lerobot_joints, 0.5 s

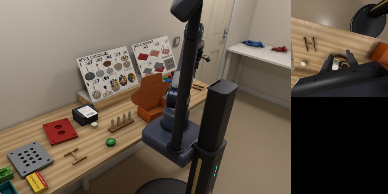R joints 67 40 73 0 67 -95, 255 -470 197, -1 0 -100, -47 88 0, 44. Torso joints 583. Base. Camera -522 916 902, 57 -65 -50, -73 -68 5
{"j1.pos": 67.3, "j2.pos": 39.6, "j3.pos": 72.9, "j4.pos": -0.4, "j5.pos": 67.4, "j6.pos": -95.1, "grip.pos": 40, "t1.pos": 582.9, "forward.pos": 0.0, "left.pos": 0.0, "turn_left.pos": 0.0}

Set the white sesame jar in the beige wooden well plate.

{"done": true}
